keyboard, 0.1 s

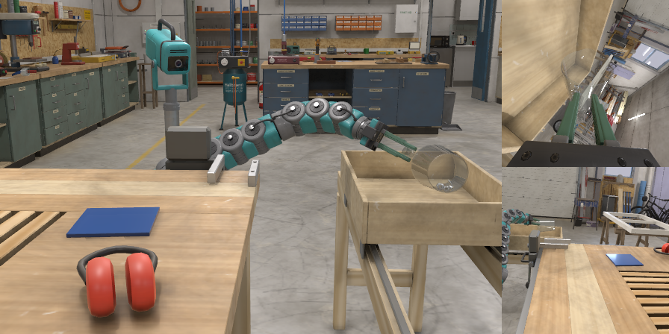R 429 326 1472, 68 31 -66, 47 -88 7, 22. Camera 1241, 0 24 97, 100 1 0

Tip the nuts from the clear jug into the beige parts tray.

> d3 w3 k3 j2 x22
